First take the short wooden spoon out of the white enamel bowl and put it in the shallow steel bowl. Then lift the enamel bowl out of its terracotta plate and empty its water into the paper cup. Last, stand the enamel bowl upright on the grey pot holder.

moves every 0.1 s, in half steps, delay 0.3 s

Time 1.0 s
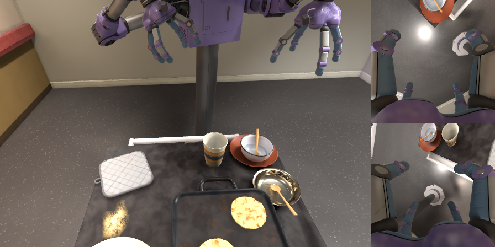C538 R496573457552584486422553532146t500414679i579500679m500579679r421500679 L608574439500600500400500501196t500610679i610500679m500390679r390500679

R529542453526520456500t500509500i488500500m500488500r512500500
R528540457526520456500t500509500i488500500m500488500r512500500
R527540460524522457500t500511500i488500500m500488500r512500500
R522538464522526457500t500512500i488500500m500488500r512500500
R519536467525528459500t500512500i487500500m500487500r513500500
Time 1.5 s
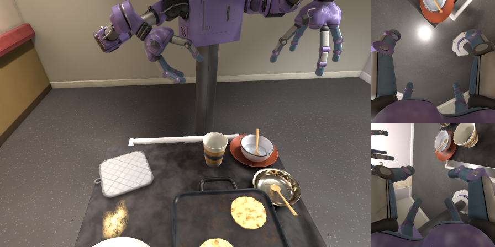C538 R505584444580560493454568557114t500428679i561500679m500561679r439500679 L608574439500600500400500501196t500610679i610500679m500390679r390500679

R518532471525528459500t500512500i487500500m500487500r513500500
R520530477525528460500t500512500i489500500m500489500r511500500
R520530483525528460500t500512500i494500500m500494500r506500500
R522528489524528463500t500512500i496500500m500496500r504500500
R523526493525528465500t500501499i497500499m500497499r503500499
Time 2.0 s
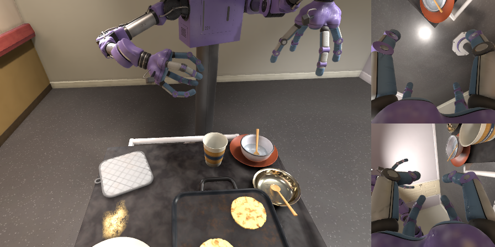C538 R512593434594527481500560580074t500448679i542500679m500542679r458500679 L608574439500600500400500501196t500610679i610500679m500390679r390500679

R522524495523530466500t500506498i488500496m500489496r511500496
R521524500521530468500t500505500i499500500m500499500r501500500
R517522501520530471500t500507499i493500498m500493498r507500498
R517520501519532473500t500511497i488500495m500488495r512500495
R513520500519534475500t500501501i504500501m500504501r496500501
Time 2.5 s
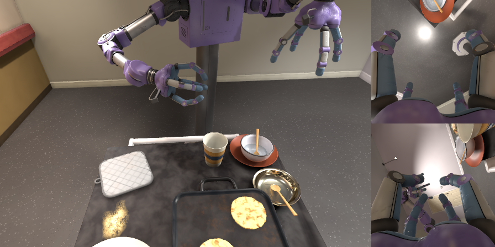C538 R516599431592505461534538586056t500458678i533500677m500533677r467500677 L608574439500600500400500501196t500610679i610500679m500390679r390500679

R510518499521534479500
R508516498519532481500
R506514498520532483500
R506512498520532483500
R505510496520530485500
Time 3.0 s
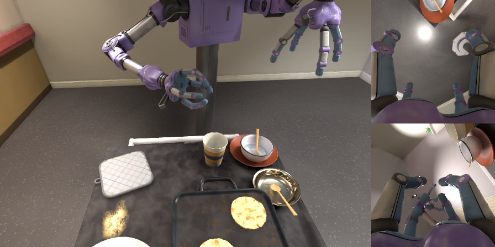C538 R519605430575495434566509574053t500463679i536500678m500536678r464500678 L608574439500600500400500501196t500610679i610500679m500390679r390500679

R507510496524528488500i501500500
R509508495524526490500
R514508498524522490500
R518508496527518492500
R522506495527514492500
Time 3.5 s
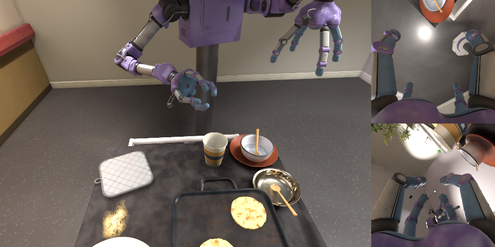C538 R520608429556501417582488556055t500463679i537500679m500537679r463500679 L608574439500600500400500501196t500610679i610500679m500390679r390500679

R528506495529512491500
R532506494529510491500
R537506492530508490500
R539510490532506490500
R543510489532506490500
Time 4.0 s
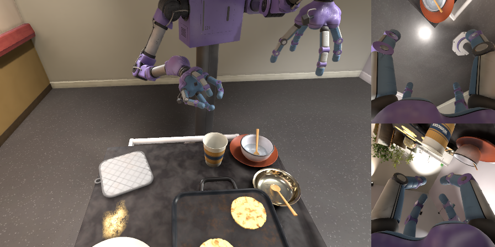C538 R527611427544519413587468537055t500463679i538500679m500537679r463500679 L608574439500600500400500501196t500610679i610500679m500390679r390500679

R543510484535506491500
R546512481537506490500
R548514480537506492500
R550518480538506494500
R554520479541508497500
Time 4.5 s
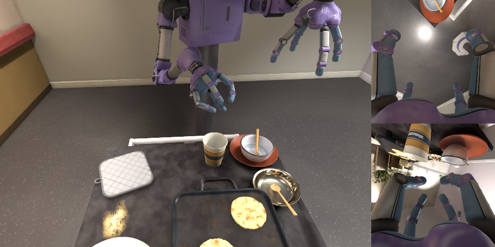C538 R538614424543541419585451520055t500463679i538500679m500537679r463500679 L608574439500600500400500501196t500610679i610500679m500390679r390500679

R556520478544508499500
R562522478546510500500
R567526479549514503500
R570532482550516505500
R571536486549518508500
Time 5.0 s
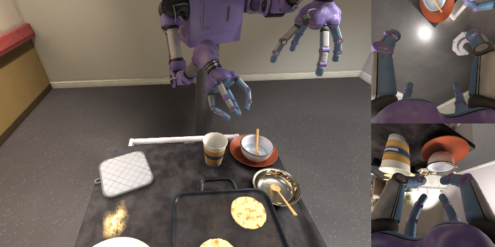C538 R551619420540564434583445498055t500463679i538500679m500537679r463500679 L609574439500600500400500501196t500610679i610500679m500390679r390500679

R565538492545518509500
R556536497536516507500
R536528501523510505500
R515514501511506503500
hold
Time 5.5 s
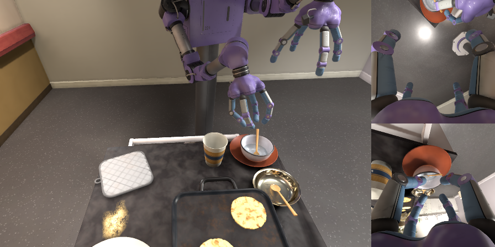C538 R569629418528588462583458464055t500463679i538500679m500537679r463500679 L609574439500600500400500501196t500610679i610500679m500390679r390500679

R500500500
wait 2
R501504502
R501520508500498500500
R501538516498496501500
R500542515
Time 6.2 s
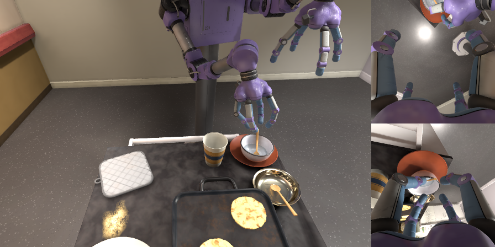C538 R572632418525591468582463457055t500463679i538500679m500537679r463500679 L608574439500600500400500501196t500610679i610500679m500390679r390500679

R500534506
R500518500
R500508500
hold
R500500500
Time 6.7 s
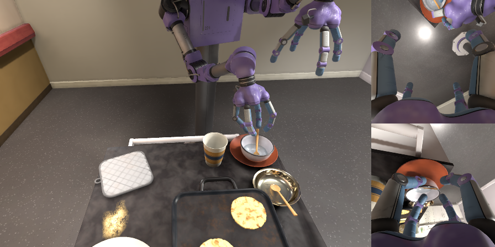C538 R572640421526591468583462459055t500463679i538500679m500537679r463500679 L608574439500600500400500501196t500610679i610500679m500390679r390500679

hold
Rt500508502m500494501
Rt500509501
Rt500509501
Rt500509500m500494500
Rt500509500m500494500
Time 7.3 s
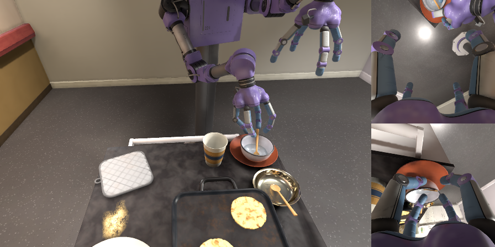C538 R572641420525591468583462459046t500468681i538500679m500534680r463500679 L608574439500600500400500501196t500610679i610500679m500390679r390500679

Rt500509500m500494500
Rt500510499m500494500
Rt500512497m500494500
Rt500513496m500494500
Rm500494499
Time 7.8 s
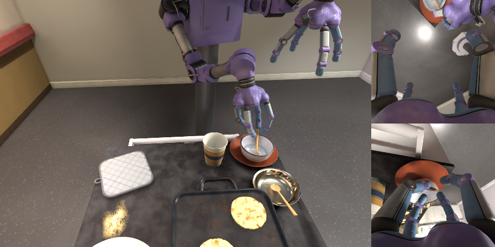C538 R572641420525591468583462459024t500482681i538500679m500526680r463500679 L608574439500600500400500501196t500610679i610500679m500390679r390500679

Rm500494499
Rt500501499m500493499
Rm500493498
Rm500492498
Rm500492497
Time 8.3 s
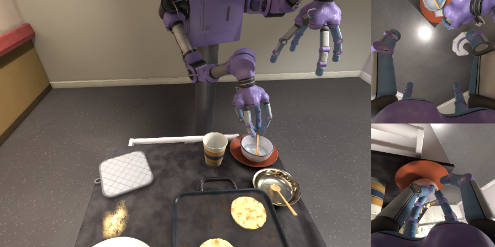C538 R572641420525591468583462459004t500495677i538500679m500519680r463500679 L608574439500600500400500501196t500610679i610500679m500390679r390500679

Rm500491497
Rm500491496
Rt500501500
R500498500
R499484498499494503500t500502500
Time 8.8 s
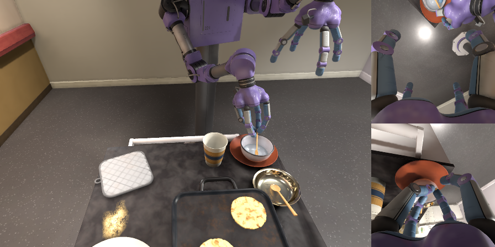C538 R572641420525591468583462459000t500493677i538500679m500513679r463500679 L608574439500600500400500501196t500610679i610500679m500390679r390500679

R497466497497486505500
R493456492495478510500
R492454488492470513500
R488460483490468516500
R484464478490466516500
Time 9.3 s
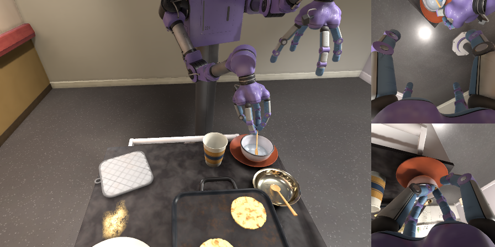C538 R572636420525591468587464465000t500492678i538500679m500511679r463500679 L608574439500600500400500501196t500610679i610500679m500390679r390500679

R483470474492466515500
R483474472492466513500
R482480470490468514500
R482484470490468514500
R484486469490466516500
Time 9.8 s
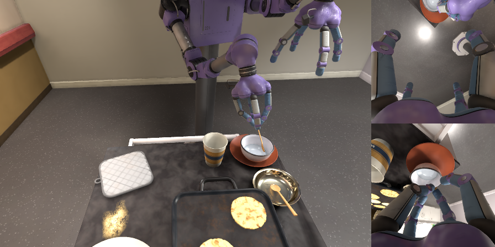C538 R567626414523592468597476499000t500492678i538500679m500511679r463500679 L608574439500600500400500501196t500610679i610500679m500390679r390500679

R484488469490466516500
R485490467490466514500
R485494467490468514500
R485494467490468514500
R488496468490466516500
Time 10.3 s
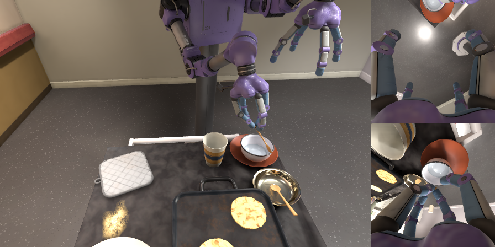C538 R563623405521592467594490531000t500492678i538500679m500511679r463500679 L608574439500600500400500501196t500610679i610500679m500390679r390500679

R487496466490466516500
R487500466490466514500
R489498466490466514500
R492500467490468514500
R493502464488468514500
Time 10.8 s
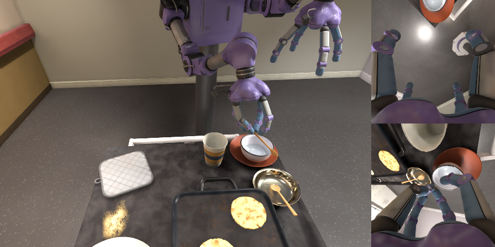C538 R560622397519592465582504556000t500492678i538500679m500511679r463500679 L608574439500600500400500501196t500610679i610500679m500390679r390500679

R491506465488466514500
R493504464490466514500
R495506466490466514500
R497508465490466516500
R497514465490466516500
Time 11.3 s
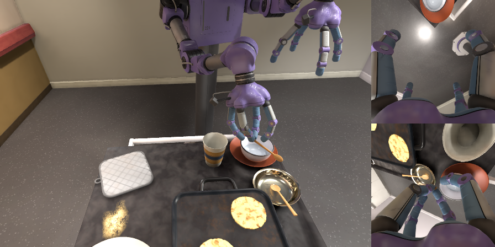C538 R557623387519591463557521580000t500492678i538500679m500511679r463500679 L608574439500600500400500501196t500610679i610500679m500390679r390500679

R499516465488468514500
R502520466488468514500
R502524468490466514500
R504532472490466514500
R503540478490468514500
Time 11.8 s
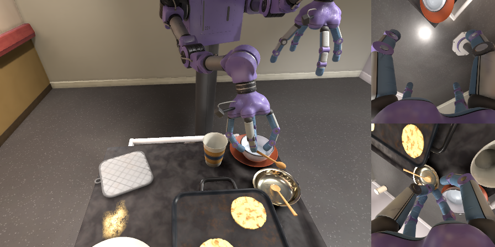C538 R557626379519590461530533590000t500492678i538500679m500511679r463500679 L608574439500600500400500501196t500610679i610500679m500390679r390500679

R505542482490468514500
R505544488491472511500
R503542495492478509500
R501528497495488506500
hold
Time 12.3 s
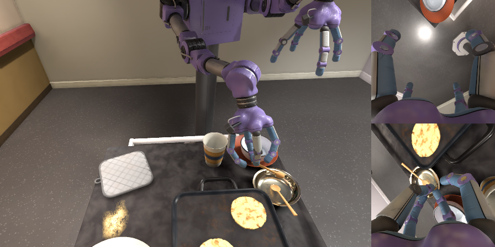C538 R558636372520589459495543590000t500492678i538500679m500511679r463500679 L608574439500600500400500501196t500610679i610500679m500390679r390500679

hold
hold
hold
hold
hold
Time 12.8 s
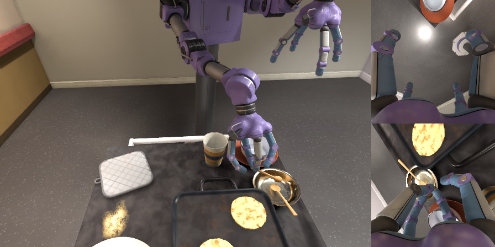C538 R558640372520589458489544589000t500492678i538500679m500511679r463500679 L608574439500600500400500501196t500610679i610500679m500390679r390500679

hold
hold
hold
hold
hold
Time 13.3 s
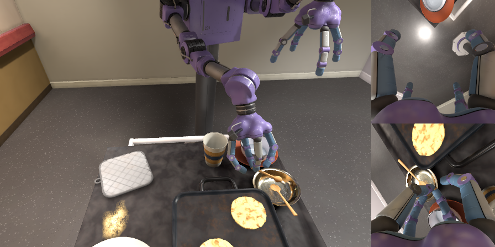C538 R558640372520589458490544589000t500492678i538500679m500511679r463500679 L608574439500600500400500501196t500610679i610500679m500390679r390500679

hold
hold
hold
hold
hold
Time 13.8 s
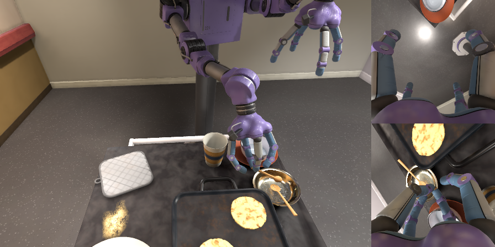C538 R558640372520589458490544589000t500492678i538500679m500511679r463500679 L608574439500600500400500501196t500610679i610500679m500390679r390500679

hold
hold
hold
hold
hold
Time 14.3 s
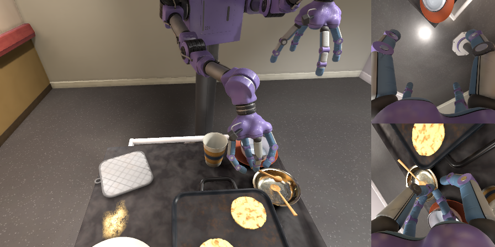C538 R558640372520589458490544589000t500492678i538500679m500511679r463500679 L608574439500600500400500501196t500610679i610500679m500390679r390500679

hold
hold
hold
hold
hold
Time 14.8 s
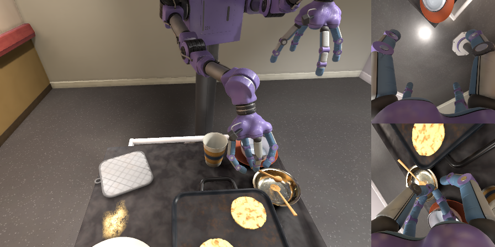C538 R558640372520589458490544589000t500492678i538500679m500511679r463500679 L608574439500600500400500501196t500610679i610500679m500390679r390500679

hold
hold
hold
hold
hold
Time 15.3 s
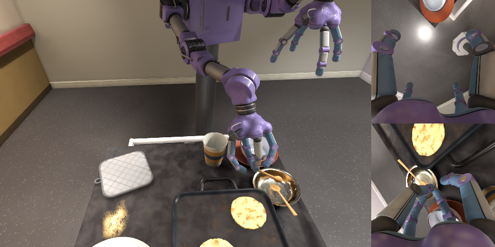C538 R558640372520589458490544589000t500492678i538500679m500511679r463500679 L608574439500600500400500501196t500610679i610500679m500390679r390500679

hold
hold
R501502502
R499508504497498497500
R498516507494494494500
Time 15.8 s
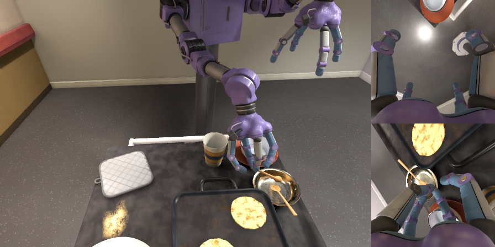C538 R558640372520589458490544589000t500492678i538500679m500511679r463500679 L608574439500600500400500501196t500610679i610500679m500390679r390500679

R496518508493494492500
R497516505494496494500
R499516503497496497500
R498514501499498498500
R498510501
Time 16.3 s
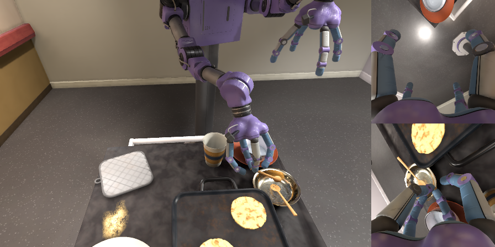C538 R558642373525586456489548587000t500492678i538500679m500511679r463500679 L608574439500600500400500501196t500610679i610500679m500390679r390500679

hold
hold
hold
Rt500501499m500497498
R500498500t500501500m500499500
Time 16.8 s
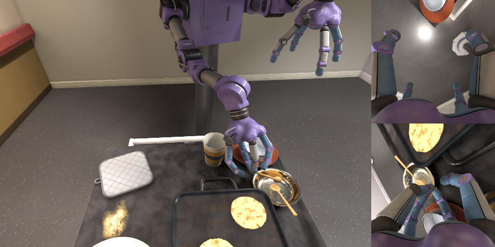C538 R558645373526586455488549586000t500492678i538500679m500511679r463500679 L608574439500600500400500501196t500610679i610500679m500390679r390500679

R500488500t500498500i502500500m500502500r498500500
R500476500t500496500i505500500m500504500r495500500
R500460500t500485500i510500500m500514499r490500500
R500452500t500471501i517500500m500525500r483500500
R500466500t500476500i511500500r489500500
